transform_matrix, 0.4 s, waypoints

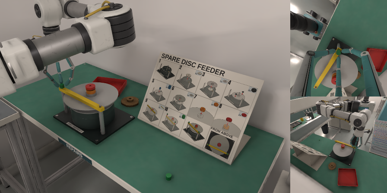R 426 55 156, 0 0 -100, 100 1 0, 25, tips 0 -19 199, 16 10 199, -16 10 199. Base. Camera -64 -774 627, 67 54 -51, 62 -78 0
matrix: -0.008 1.000 -0.001 0.426 1.000 0.008 0.000 0.055 0.000 -0.001 -1.000 0.156; gripper: 0.025; thumb: 0.000 -0.019 0.199; index: 0.016 0.010 0.199; middle: -0.016 0.010 0.199
base: 0.000 0.000 0.000

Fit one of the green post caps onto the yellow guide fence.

matrix: -0.008 1.000 -0.001 0.426 1.000 0.008 0.000 0.055 0.000 -0.001 -1.000 0.148
